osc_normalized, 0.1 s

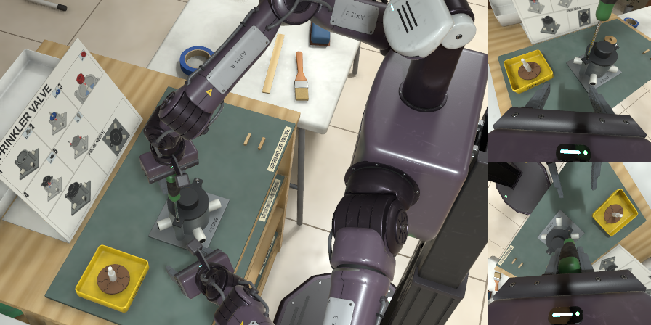R 495 114 251, 2 -3 -100, 67 74 0, 29. L 422 218 131, 63 -43 -65, -57 -82 0, 76. Base. Camera 91 801 1434, 19 -55 -81, -94 -35 1

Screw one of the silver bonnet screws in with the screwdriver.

[-0.001, -0.002, -0.001, -0.003, 0.001, -0.331, 0.99, 0.000, 0.000, 0.000, 0.000, 0.000, 0.000, -0.37, 0.000, 0.000, 0.000]
